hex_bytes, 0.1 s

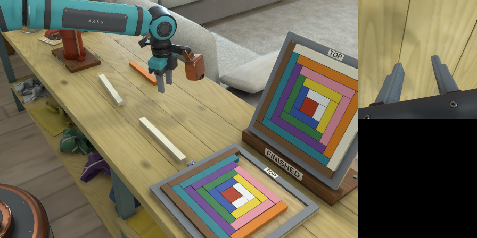R -53 643 1055, 3 100 6, 46 -7 88, 42. Base. Camera 719, -1 60 80, 100 1 0

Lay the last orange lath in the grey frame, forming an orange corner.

9018A781380C7F988A9D1800800800
